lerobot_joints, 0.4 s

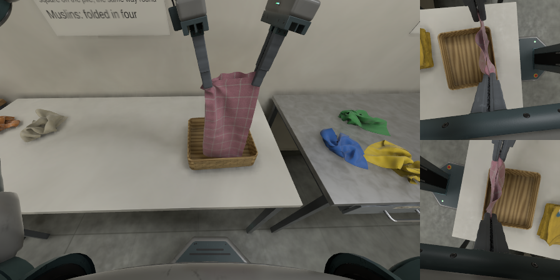R joints 142 32 -123 102 -37 76 -42, 515 -128 384, -8 21 -97, 99 9 -7, 2. L joints 120 22 -88 99 125 -89 -6, 504 7 385, -6 -18 -98, -100 -7 7, 2. Torso joints 652. Base. Head 0 49. Camera 134 0 574, 66 0 -75, 0 -100 0
{"right_j1.pos": 142.5, "right_j2.pos": 31.6, "right_j3.pos": -122.9, "right_j4.pos": 101.7, "right_j5.pos": -36.9, "right_j6.pos": 76.2, "right_j7.pos": -42.4, "right_grip.pos": 2, "left_j1.pos": 120.2, "left_j2.pos": 22.4, "left_j3.pos": -87.8, "left_j4.pos": 98.6, "left_j5.pos": 124.9, "left_j6.pos": -89.2, "left_j7.pos": -6.3, "left_grip.pos": 2, "t1.pos": 652.1, "forward.pos": 0.0, "left.pos": 0.0, "turn_left.pos": 0.0, "pan.pos": 0.0, "tilt.pos": 48.7}

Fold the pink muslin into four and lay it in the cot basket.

{"right_j1.pos": 141.3, "right_j2.pos": 32.0, "right_j3.pos": -123.5, "right_j4.pos": 103.9, "right_j5.pos": -38.3, "right_j6.pos": 74.2, "right_j7.pos": -41.5, "right_grip.pos": 4, "left_j1.pos": 119.3, "left_j2.pos": 22.9, "left_j3.pos": -89.2, "left_j4.pos": 100.9, "left_j5.pos": 123.8, "left_j6.pos": -87.1, "left_j7.pos": -5.8, "left_grip.pos": 0, "t1.pos": 652.3, "forward.pos": -0.1, "left.pos": -0.2, "turn_left.pos": 0.0, "pan.pos": 0.0, "tilt.pos": 48.6}
